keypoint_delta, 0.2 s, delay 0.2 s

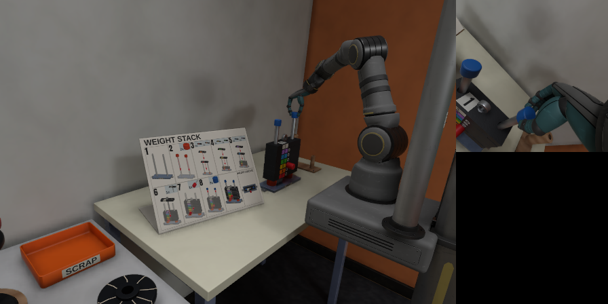R 298 205 1277, 0 100 1, -74 0 68, 20, tips 13 20 105, 18 52 106, 4 53 105. Base. Camera 515, 1 30 96, 100 -5 0

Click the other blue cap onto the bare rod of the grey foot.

R500512500489500509510500489t501514496i499489496m500497498 B500500500
